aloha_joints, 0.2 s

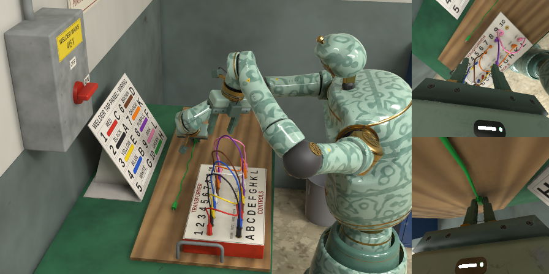R joints 107 -6 -110 42 132 -144 11, 640 -146 36, -2 -71 -71, 100 -2 -1, 14. L joints 135 54 -79 100 156 -132 38, 512 266 300, 26 -13 -96, -87 -47 -17, 52. Torso joints 184. Base. Camera 398 1578 993, 10 -87 -48, -99 -12 1
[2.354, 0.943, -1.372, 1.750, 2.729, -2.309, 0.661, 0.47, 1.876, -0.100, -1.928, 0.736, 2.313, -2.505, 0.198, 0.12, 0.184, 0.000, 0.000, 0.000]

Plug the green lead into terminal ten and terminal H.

[2.354, 0.944, -1.372, 1.749, 2.729, -2.310, 0.659, 0.47, 1.902, -0.097, -1.933, 0.748, 2.351, -2.531, 0.214, 0.00, 0.184, 0.000, 0.000, 0.000]
